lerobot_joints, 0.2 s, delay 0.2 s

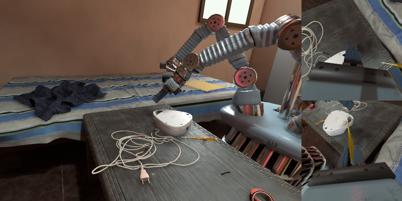R joints 49 15 0 116 52 57 43, 435 -394 497, 54 61 -57, 75 -66 0, 16. L joints -40 56 1 79 139 -22 31, 588 -244 508, 49 -41 -77, -64 -77 0, 3. Torso joints 155. Camera 964 404 763, -44 -83 -33, -89 45 6
{"right_j1.pos": 49.3, "right_j2.pos": 14.9, "right_j3.pos": -0.2, "right_j4.pos": 115.7, "right_j5.pos": 51.5, "right_j6.pos": 57.4, "right_j7.pos": 42.9, "right_grip.pos": 17, "left_j1.pos": -40.4, "left_j2.pos": 56.1, "left_j3.pos": 1.0, "left_j4.pos": 79.4, "left_j5.pos": 139.2, "left_j6.pos": -21.8, "left_j7.pos": 30.7, "left_grip.pos": 4, "t1.pos": 154.7}

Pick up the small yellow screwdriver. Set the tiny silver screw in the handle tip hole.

{"right_j1.pos": 49.3, "right_j2.pos": 14.9, "right_j3.pos": -0.2, "right_j4.pos": 115.7, "right_j5.pos": 51.5, "right_j6.pos": 57.5, "right_j7.pos": 42.9, "right_grip.pos": 0, "left_j1.pos": -41.3, "left_j2.pos": 59.3, "left_j3.pos": -1.0, "left_j4.pos": 79.4, "left_j5.pos": 137.5, "left_j6.pos": -17.7, "left_j7.pos": 32.8, "left_grip.pos": 0, "t1.pos": 154.7}
